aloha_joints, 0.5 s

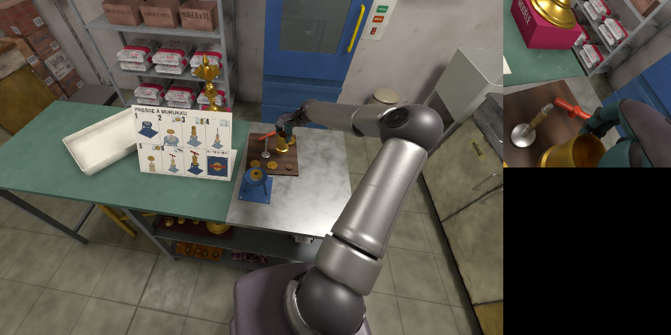R joints 38 61 45 77 -38 24 -11, 697 -66 136, -1 -1 -100, 95 33 -1, 43, tips 15 17 124, 24 75 126, 6 75 125, -10 40 61, -21 40 54. Torso joints 791. Base. Head -6 52. Camera 19 145 810, 61 -6 -79, -10 -99 0
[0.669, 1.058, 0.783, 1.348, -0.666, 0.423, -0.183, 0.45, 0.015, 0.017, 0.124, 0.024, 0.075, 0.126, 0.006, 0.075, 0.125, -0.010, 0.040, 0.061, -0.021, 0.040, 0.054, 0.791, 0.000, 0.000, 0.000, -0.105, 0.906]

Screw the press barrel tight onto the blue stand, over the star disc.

[0.807, 1.271, 1.286, 1.194, -0.605, 1.089, -1.133, 0.30, 0.017, 0.040, 0.119, 0.023, 0.062, 0.123, 0.006, 0.063, 0.122, -0.010, 0.041, 0.057, -0.021, 0.040, 0.052, 0.792, 0.000, 0.000, 0.000, -0.104, 0.906]
